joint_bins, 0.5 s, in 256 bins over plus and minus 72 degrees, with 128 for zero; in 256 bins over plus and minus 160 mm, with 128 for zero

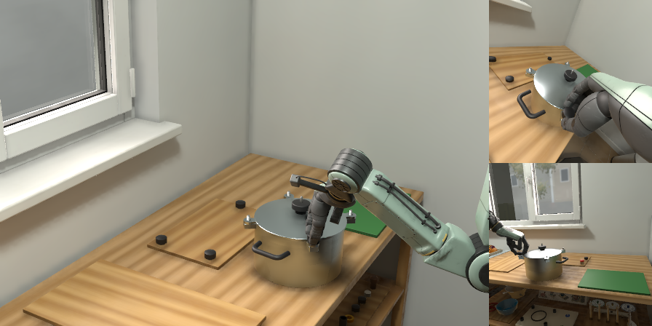R joints -41 -3 131 -44 -112 74, 446 139 938, 19 8 -98, 62 -79 5, 22, tips 19 35 148, 31 76 150, 8 76 149, -13 51 67. Torso joints 665. Base. Camera -448 1210 1662, 67 -64 -37, -68 -73 2

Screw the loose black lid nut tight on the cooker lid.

131 124 132 134 136 116 54 127 119 130 129 134 129 128 131 129 128 128 128 128 128 128 128
